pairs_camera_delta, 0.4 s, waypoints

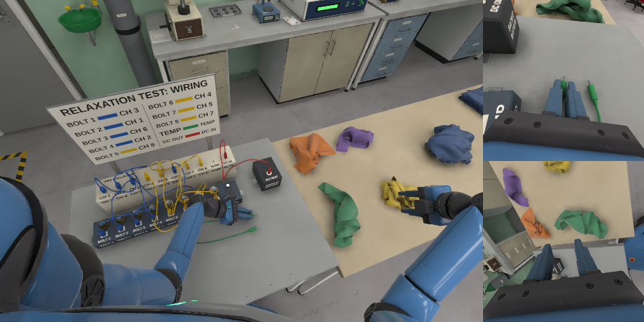R 489 121 692, -9 10 99, 10 99 -9, 40. L 27 216 939, 81 27 52, 10 80 -59, 12. Base. Head 15 54. Camera 1755, 0 -59 -81

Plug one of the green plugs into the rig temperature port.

R: position x=+0 y=+0 z=+0 rotation rx=-0.2 ry=+0.3 rz=+0.1 | L: position x=+0 y=-12 z=-16 rotation rx=+0.0 ry=+0.2 rz=+0.4 grip=-12 | base forward=+1 left=+0 turn_left=+0.0
